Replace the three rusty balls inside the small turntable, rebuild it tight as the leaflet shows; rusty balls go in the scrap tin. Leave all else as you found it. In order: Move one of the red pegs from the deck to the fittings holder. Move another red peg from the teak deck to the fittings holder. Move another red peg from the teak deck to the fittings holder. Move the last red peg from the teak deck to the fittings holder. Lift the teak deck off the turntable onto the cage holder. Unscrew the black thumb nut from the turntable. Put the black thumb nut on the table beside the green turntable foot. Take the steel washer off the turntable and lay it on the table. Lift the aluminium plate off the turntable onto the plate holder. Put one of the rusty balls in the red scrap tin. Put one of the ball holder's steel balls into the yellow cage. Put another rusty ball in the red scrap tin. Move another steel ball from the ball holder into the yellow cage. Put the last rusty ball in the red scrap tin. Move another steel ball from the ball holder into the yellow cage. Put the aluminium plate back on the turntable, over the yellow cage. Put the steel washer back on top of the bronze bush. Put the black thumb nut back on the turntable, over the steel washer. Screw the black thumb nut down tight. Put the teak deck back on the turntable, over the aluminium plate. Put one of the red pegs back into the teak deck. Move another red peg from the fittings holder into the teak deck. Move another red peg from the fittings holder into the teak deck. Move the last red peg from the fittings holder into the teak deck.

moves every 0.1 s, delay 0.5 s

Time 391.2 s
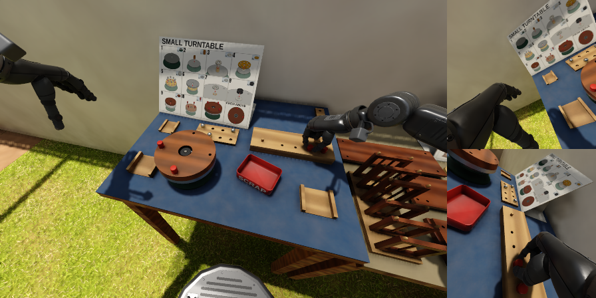C549 R570602340500600500432500573007t516531624i516559626m507545563r490543556l478542551e627549257 L404559332500600500492500400096t515512623i521394624m504394625r487393622l472396602e365544247 E506540

Ri500503500m500498505l500499503
Rm499498505r500500504l500500502
Rm499500502r500500502
Rm500500502r500500502l501500502
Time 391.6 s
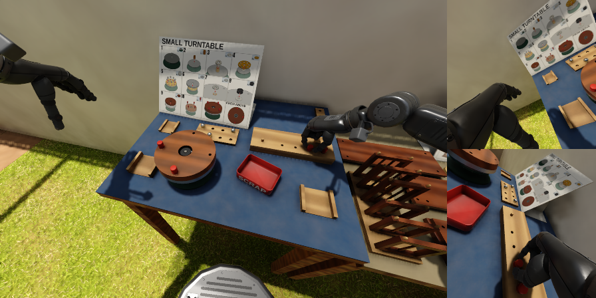C549 R570602340500600500432500573011t515528624i515563626m507545563r490543557l478541551e627549257 L404559332500600500492500400096t515512623i521394624m504394625r487393622l472396602e365544247 E506540

Rm500500502
R499493498m500500502r500500501l500500502
R497482498m500500502
R487476495m500501502l500500501
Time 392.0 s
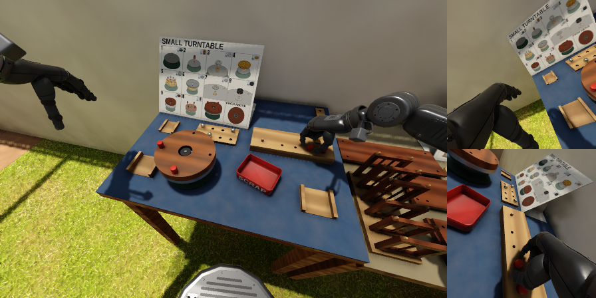C549 R570602340500600500432500573019t515523624i515570625m506543571r490541564l478540556e627549257 L405559332500600500492500400096t515512623i521394624m504394625r487393622l472396602e365544247 E506540

R472479490e497488505
R454484485e492487513
R441486481e488487519
R433486479e483488525
R429485477e479487529
